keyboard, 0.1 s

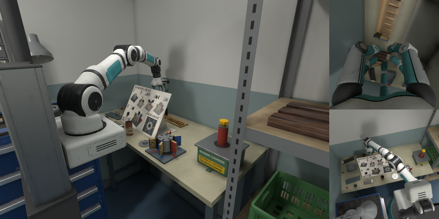R -43 341 1307, 12 99 7, -99 11 2, 37, tips 0 -27 146, 25 -8 147, 15 21 146, -15 21 146, -25 -8 146. Base. Camera 526, -1 33 95, 100 2 0

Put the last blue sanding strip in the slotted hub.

> f17 w2 q1
